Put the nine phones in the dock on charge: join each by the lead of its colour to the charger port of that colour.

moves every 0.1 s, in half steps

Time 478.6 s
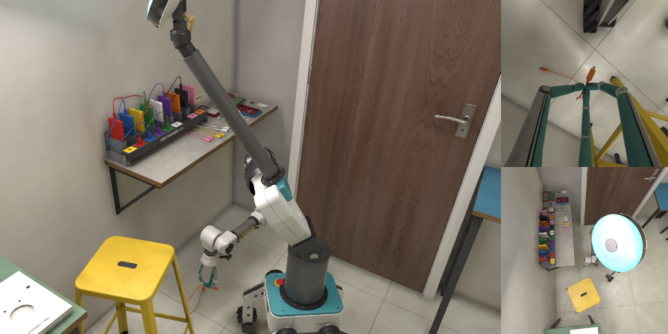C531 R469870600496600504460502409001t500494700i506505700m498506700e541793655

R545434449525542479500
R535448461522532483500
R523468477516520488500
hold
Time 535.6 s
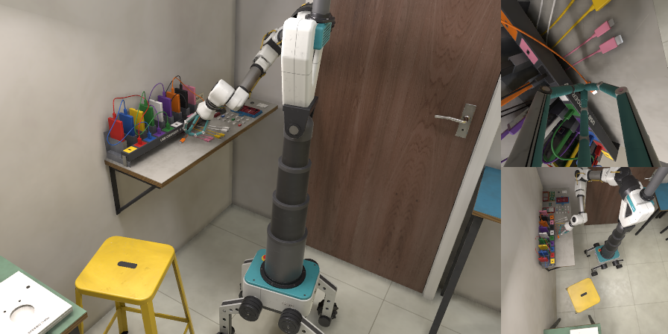C531 R439719681448580531490530405000t500495699i504504699m494503699e532626720

hold
hold
hold
hold
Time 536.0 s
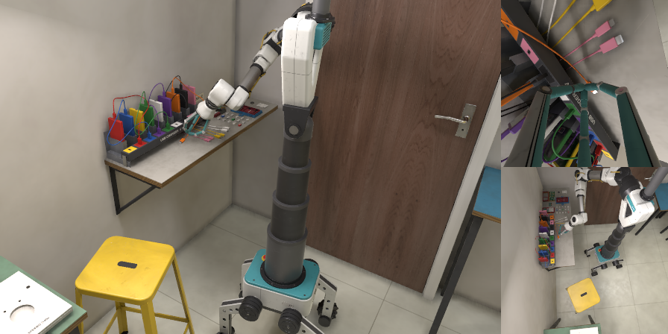C531 R439718681449580531490530405000t500495699i504504699m494503699e532626720

R500498498
hold
hold
R500498498
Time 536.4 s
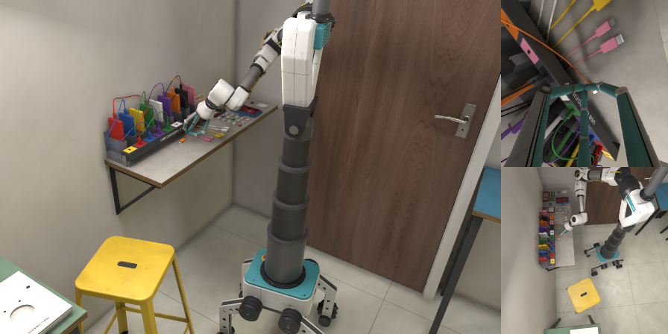C531 R439718681449580531490530405000t500495699i504504699m494503699e532626720

hold
hold
hold
hold
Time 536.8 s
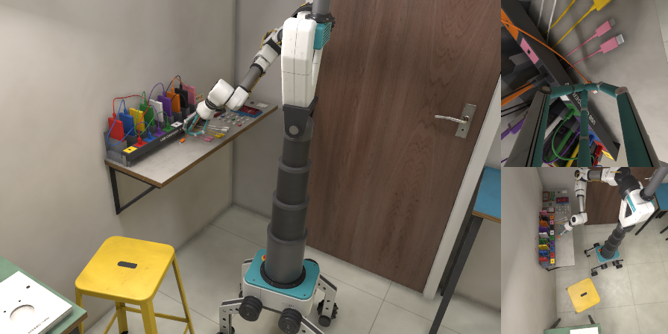C531 R439719681449580531490530405000t500495699i504504699m494503699e532626720

hold
hold
Ri495497498
R498498498498500498500
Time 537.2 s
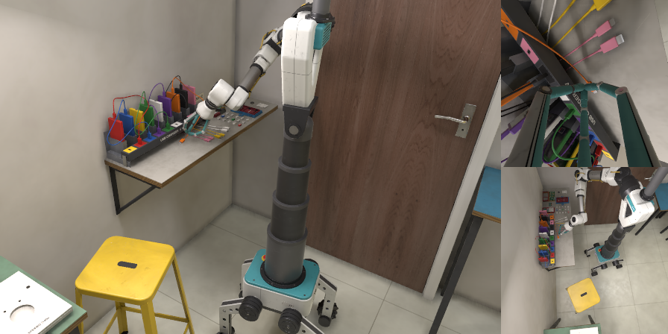C531 R439719681449580531490530405000t500495699i504504699m494503699e532626720

R488502500494500488500
R474504499487500478500
R462510499481500466500
R454512497477500459500
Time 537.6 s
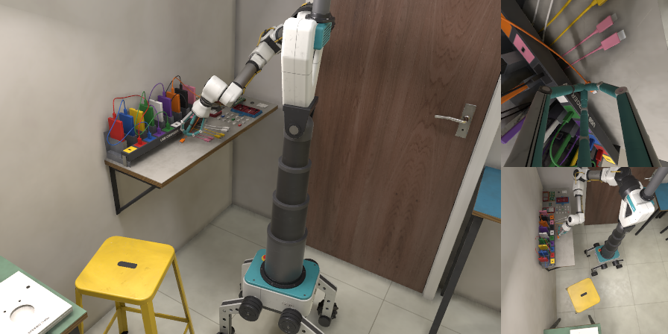C531 R436720681457587526493525404000t500495699i504504699m494503699e528623720

R460512497479500463500
R470512497483500472500
R482512498
R490514496494500492500
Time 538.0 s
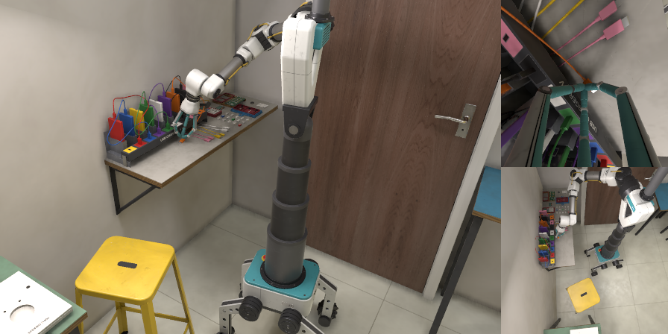C531 R431724681474595516496516401000t500495699i504504699m494503699e519620718

R500514496
R508512492
R518506484
R527502479
